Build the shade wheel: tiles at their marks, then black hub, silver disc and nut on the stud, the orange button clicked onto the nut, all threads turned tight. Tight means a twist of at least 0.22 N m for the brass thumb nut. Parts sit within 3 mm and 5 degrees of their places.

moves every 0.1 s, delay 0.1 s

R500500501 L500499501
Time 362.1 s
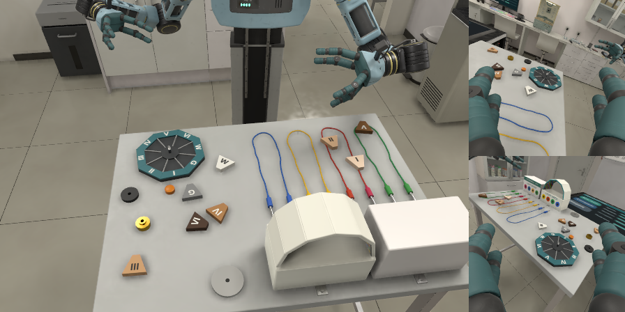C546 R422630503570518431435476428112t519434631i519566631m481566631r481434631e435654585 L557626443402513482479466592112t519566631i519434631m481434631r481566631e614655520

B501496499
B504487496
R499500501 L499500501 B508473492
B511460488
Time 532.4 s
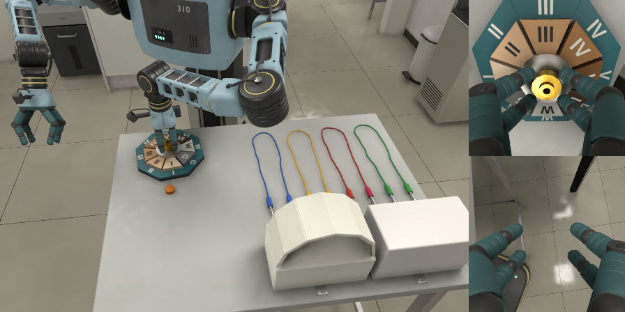C546 R368666431499583444400500502052t519466631i519534631m481534631r481466631e344604533 L450680441500600500467500595026t518521631i519479631m481480631r481521631e515612402

L501500501500428500500
L502500501500429500500
L502499501499429500500
L502500501500429500500
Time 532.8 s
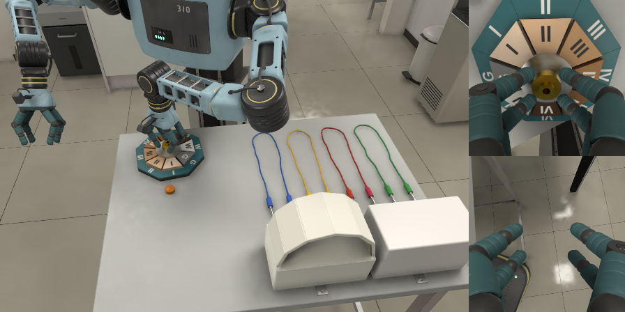C546 R368666431499583444400500502052t519466631i519534631m481534631r481466631e344604533 L450680441500600500410500544026t518521631i519479631m481480631r481521631e516617403

L501499500500429500500e502511503
L501500500500429500500
L501500500500429500500
L501500501500429500500
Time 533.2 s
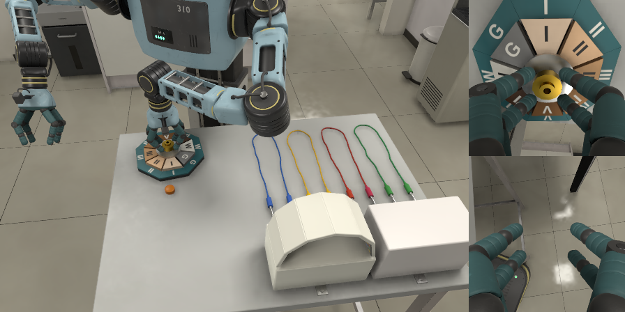C546 R368666431499583444400500502052t519466631i519534631m481534631r481466631e344604533 L450680441500600500405500468026t518521631i519479631m481480631r481521631e517621404

L501500501500429500500
L501500501500429500500
L501500501500429500500
L501500500500429500500
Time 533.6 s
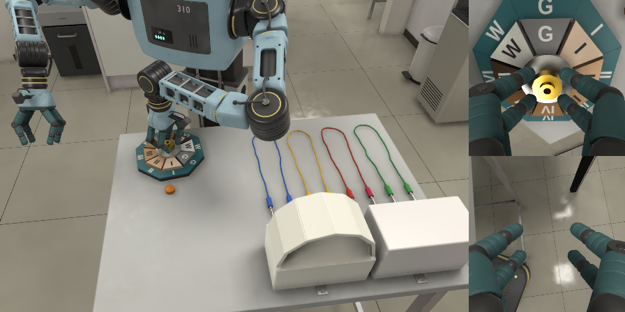C546 R368666431499583444400500502052t519466631i519534631m481534631r481466631e344604533 L450680441500600500455500410026t518521631i519479631m481480631r481521631e518626406

L501499500500429500500
L501500500500429500500
L501500501500432500500
L501500501500450500500e501510505
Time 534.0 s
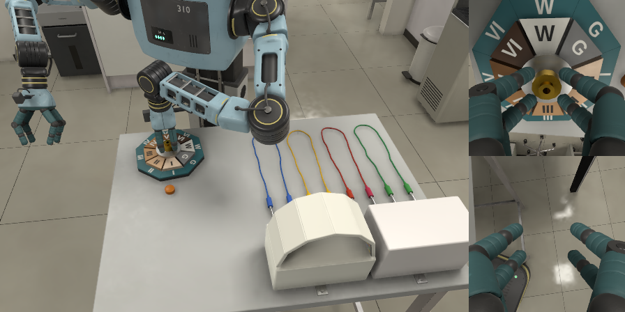C546 R368666431499583444400500502052t519466631i519534631m481534631r481466631e344604533 L450680441500600500531500405026t518521631i519479631m481480631r481521631e519632408

hold
hold
hold
L502500500500499500500
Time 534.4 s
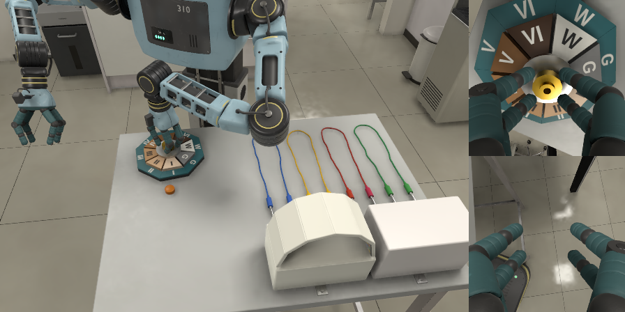C546 R368666431499583444400500502052t519466631i519534631m481534631r481466631e344604533 L450680441500600500568500427026t518521631i519479631m481480631r481521631e519634409

hold
Lt500496500i500504500m500504500r500495500
L501499501
Lt500496500i500504500
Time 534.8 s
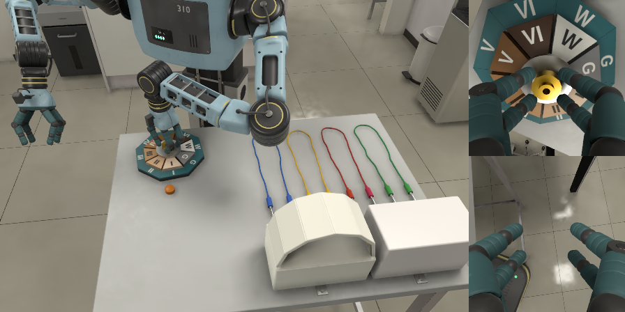C546 R368666431499583444400500502052t519466631i519534631m481534631r481466631e344604533 L450680441500600500569500427022t518519631i519481631m481481631r481519631e519634409

Lt500496500i500504500m500504500r500496500
Lt500497499i500505498m500505498r500495498
Lt500493497i500512495m500511496r500487495
Lt500489495i500518492m500517492r500481491
Lm500516493r500482492
L501499501500504500500m500515494
L501500501500522500500t500495498i500510496m500509497r500489496
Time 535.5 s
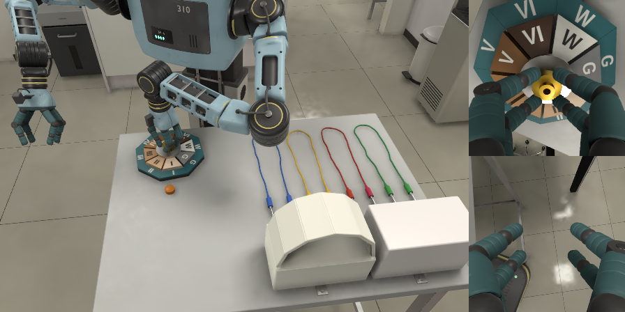C546 R368666431499583444400500502052t519466631i519534631m481534631r481466631e344604533 L450680441500600500569500427012t519514629i519486630m481487629r481514630e519634409

L501500501500542500500m500508497
L502500501500559500500
L502500500500567500500i500511496m500509496r500488495
L502500500500570500500t500493498i500513495m500511496r500486494
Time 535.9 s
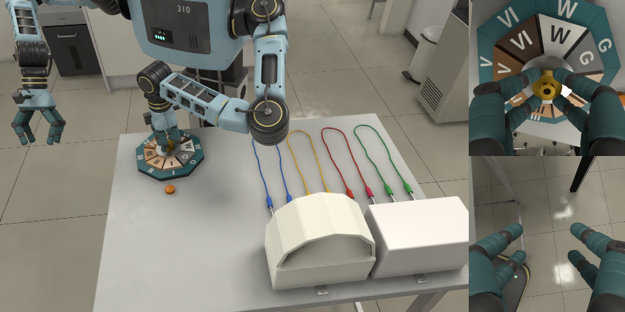C546 R368666431499583444400500502052t519466631i519534631m481534631r481466631e344604533 L450680441500600500539500408012t519514629i519486630m481487629r481515630e518632408

L501500501500571500500t500492497i500515494m500513495r500484493
L501500500500571500500i500516493m500514494r500483493
L501500500500571500500
L502500500500571500500t499492497
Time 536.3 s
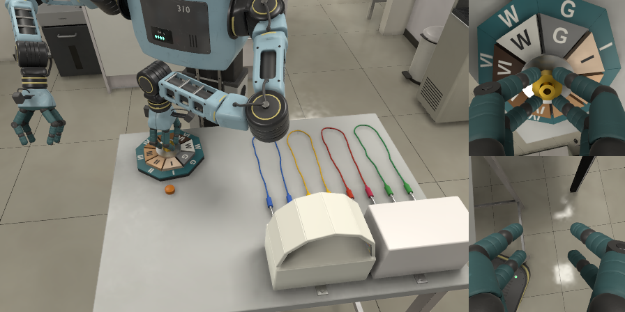C546 R368666431499583444400500502052t519466631i519534631m481534631r481466631e344604533 L450680442500600500464500407012t519513629i519486630m481488629r481514630e518627406

L501500500500571501500
L501500500500571501500
L501500500500571500500
L501500500500571500500
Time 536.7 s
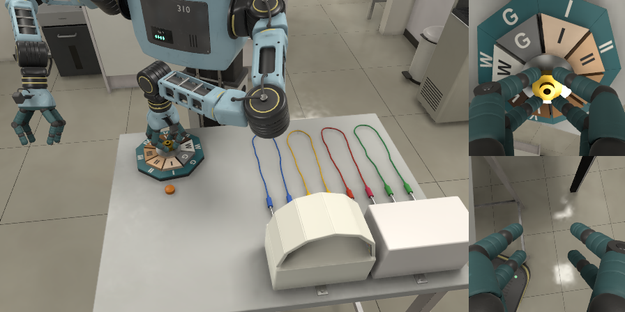C546 R368666431499583444400500502052t519466631i519534631m481534631r481466631e344604533 L450680441500600500409500459011t519513629i519486630m481488629r481513630e517622404

L501500500500572500500
L501500500500572500500
L501500501500571500500
L501500501500571500500e495484497
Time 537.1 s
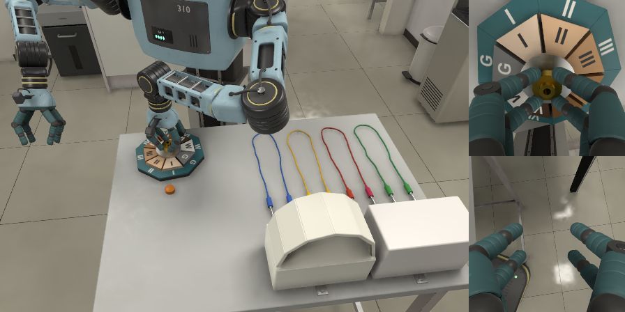C546 R368666431499583444400500502052t519466631i519534631m481534631r481466631e344604533 L450680441500600500406500535011t519513629i519486630m481488629r481513630e516617403

L501500501500571500500
L501500501500571501500
L501500501500571500500
L501500501500571500500
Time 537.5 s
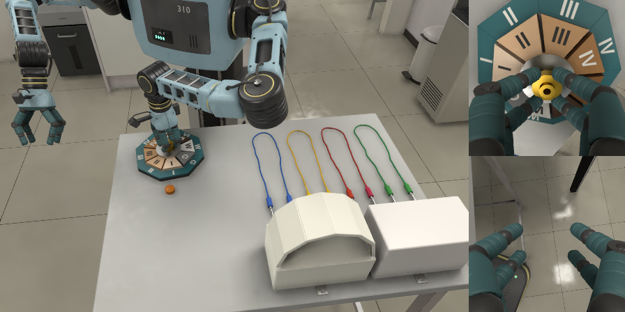C546 R368666431499583444400500502052t519466631i519534631m481534631r481466631e344604533 L450681441500600499458501591011t519513629i519486630m481488629r481513630e514613402

L501500501500572500500
L501500501501572500500
L501500501501571500500
L501500501500571500500
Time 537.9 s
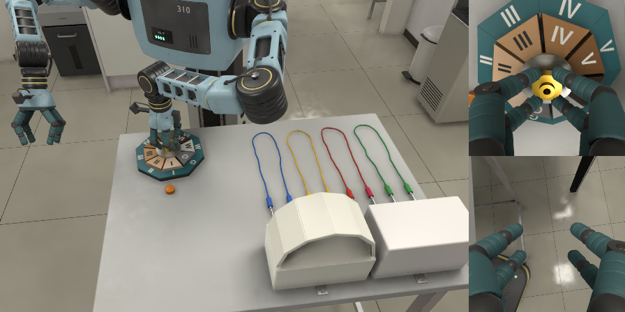C546 R368666431499583444400500502052t519466631i519534631m481534631r481466631e344604533 L450681441500600500534500594011t519513629i519486630m481488629r481513630e513609402

L501500501500571500500
L501500501500572500500
L501500501500571500500i501516492m501513494r501485493
L501500501500571500500i501516493m501513494r501485493
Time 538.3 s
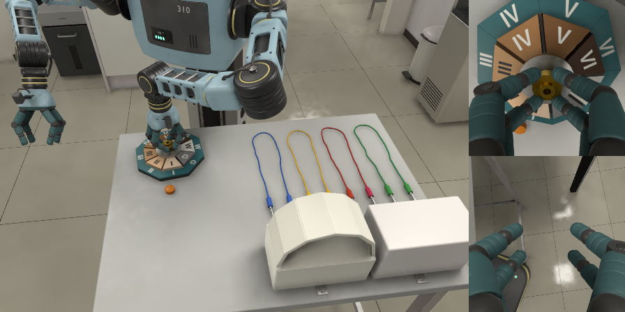C546 R368666431499583444400500502052t519466631i519534631m481534631r481466631e344604533 L450681441500600500591500543011t519513629i519486630m481488629r481513630e512606402

L502500501500568500500i501516493m501513494r501485493
L502500501500550500500i501516493m501513494r501485493
Li501516493m501513494r501484493
Li501516493m501513494r501485493
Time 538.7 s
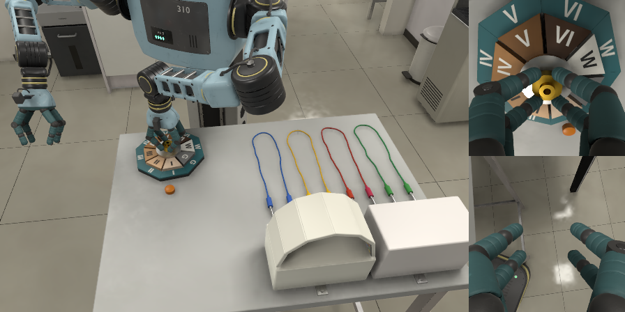C546 R368666431499583444400500502052t519466631i519534631m481534631r481466631e344604533 L450681441500600500596500472011t519513629i519486630m481488629r481513630e512603402

Li501516493m501513494r501485493
L502500501500501500500i501516493m501513494r501485493
Li501516493m502513494r502484493
Li502516493m502513494r502484493
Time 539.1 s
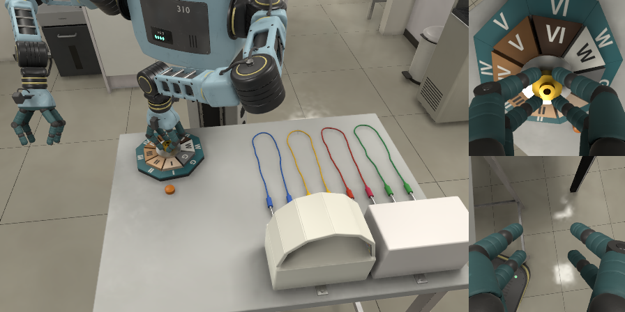C546 R368666431499583444400500502052t519466631i519534631m481534631r481466631e344604533 L450681441500600500592500462011t519513629i519486630m481488629r481513630e511602402

Lt499495498i501512495m501510496r501488495
Lt500498500i500504499m500503499r500496499
Lt500501500i500499500m500499500r500501500
Lt500503500i500497500m500497500r500503500
Lt500503500m500497500r500503500
hold
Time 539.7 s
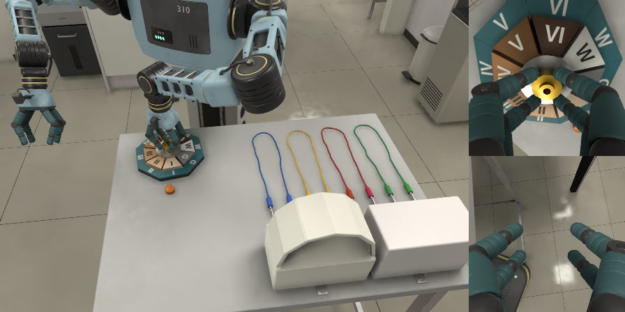C546 R368666431499583444400500502052t519466631i519534631m481534631r481466631e344604533 L450681441500600500592500461016t519515629i519483630m481485630r481516630e512602402

Li500499500
hold
L501499501500496500500
L501499501500478500500
L501499501500457500500
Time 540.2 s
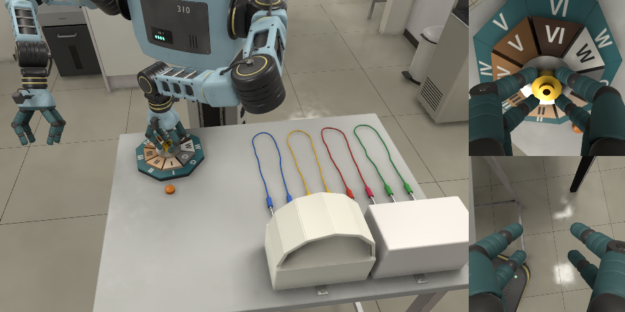C546 R368666431499583444400500502052t519466631i519534631m481534631r481466631e344604533 L450681441500600500593500463019t519517630i519482630m481484630r481518630e512603402

L501499500500441500500i500501500e501503500
L501499500500433500500
L501499500500430500500
L502499501500429500500
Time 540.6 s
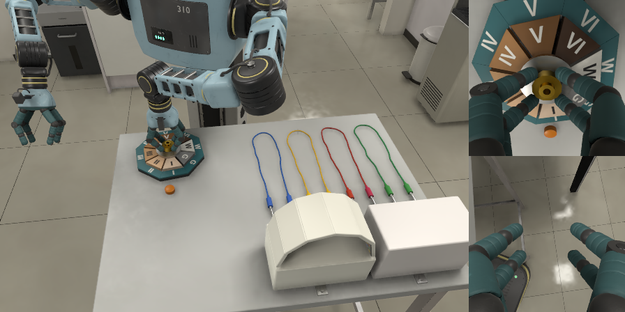C546 R368666431499583444400501502052t519466631i519534631m481534631r481466631e344604533 L450680441500600500599500515018t519517630i519482630m481483630r481518630e512604402

L502500501499429500500
L502500501499429500500
L501500501500429500500
L501500500500429500500i500499500
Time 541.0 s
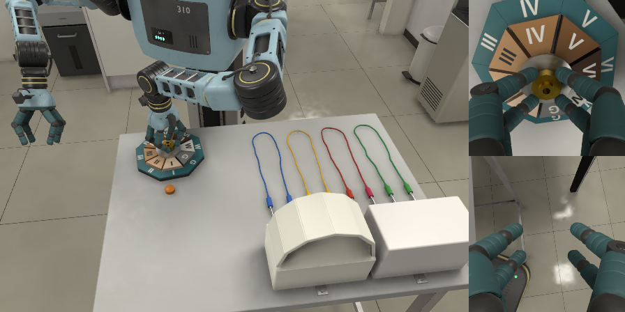C546 R368666431499583444400500502052t519466631i519534631m481534631r481466631e344605533 L450680441500600500560500580018t519517630i519483630m481483630r481518630e513607402

L501500500500429500500
L501500500499429500500
L501499501499429500500
L501499501500429501500
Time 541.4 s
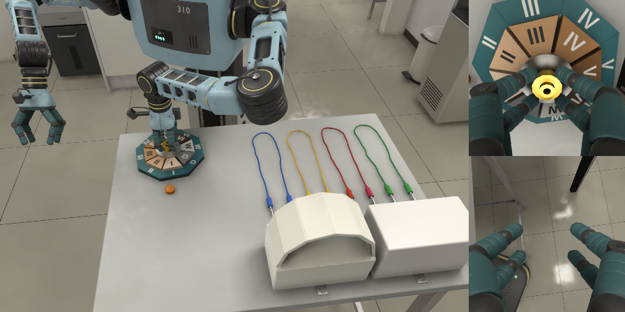C546 R368666431499583444400500502052t519466631i519534631m481534631r481466631e344605533 L450680441501600500486500599019t519517630i519482630m481483630r481518630e514611402

L501499501500429501500t500501500m500499500r500501500
L502500501500429501500
L502500501500429500500
L501500500500429500500t499501500i500499500m500499500r500501500
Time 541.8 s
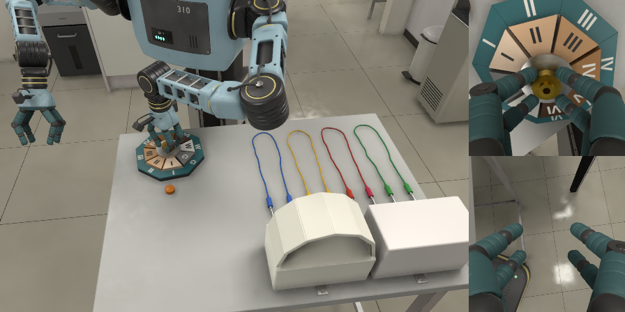C546 R368666431499583444400500502052t519466631i519534631m481534631r481466631e344605533 L450680441500600500420500561020t519517630i519482630m481482630r481518630e515615402

L501500500500429500500t499502501m500498501
L501500500500429500500i500498501r500502501
L501500501500428500500t500502501m500498501
L501500501500428500500
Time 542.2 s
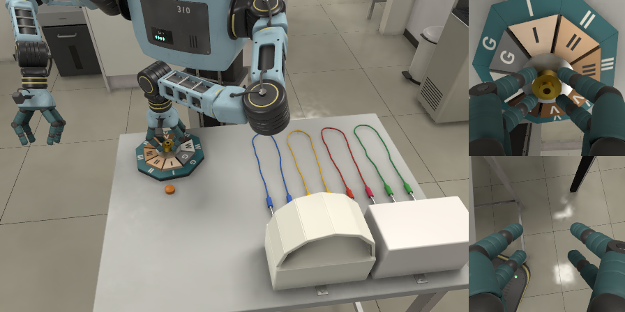C546 R368666431499583444400500502052t519466631i519534631m481534631r481466631e344605533 L450680441500600500401500487022t519519630i519481630m481481630r481519630e517619403

L501500501500429500500r500501500
L501500500500429500500t500501500i500499500m500499500
L501500500500429500500
L502500501500429500500
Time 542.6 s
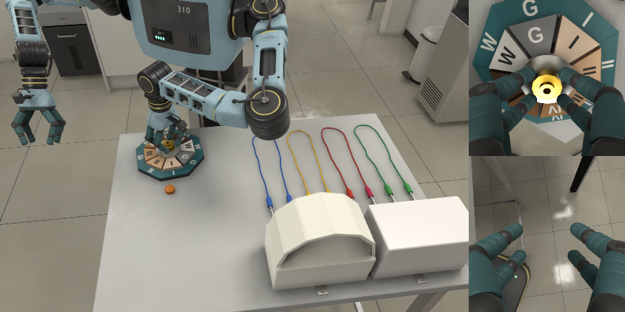C546 R368666431499583444400500502052t519466631i519534631m481534631r481466631e344605533 L450680441500600500439500421025t519520631i519480631m481480631r481521631e518625405

L501500501500429500500e502514506
L501499501500429500500
L501500501500429500500
L501500500500432500500
